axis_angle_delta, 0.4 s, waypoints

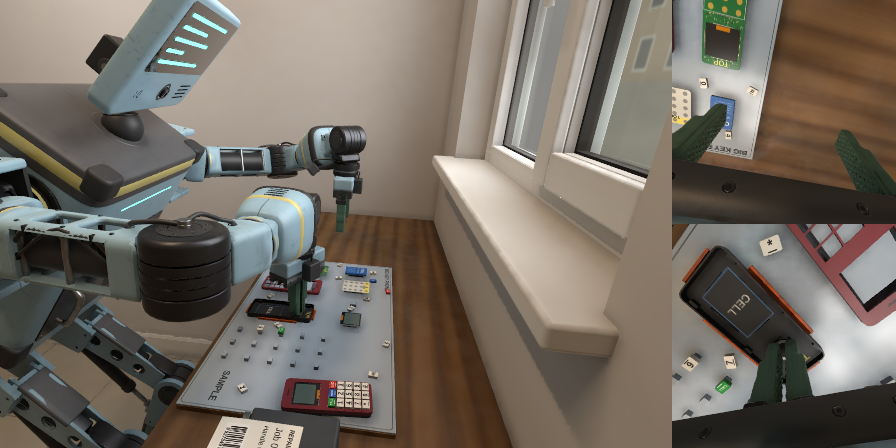R 482 -9 29, 0 0 -100, 52 86 0, 6. L 545 279 125, -1 0 -100, 2 100 0, 110. Base. Camera 613 -682 460, -8 94 -34, 99 10 4

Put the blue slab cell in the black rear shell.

right position: 0.3 -3.0 3.0; rotation: -0.12 0.99 0.00 0.2; gripper: 0.8
left position: 2.4 -3.8 -3.0; rotation: -0.01 0.00 -1.00 38.2; gripper: 5.8
base: 0.0 0.0 0.0
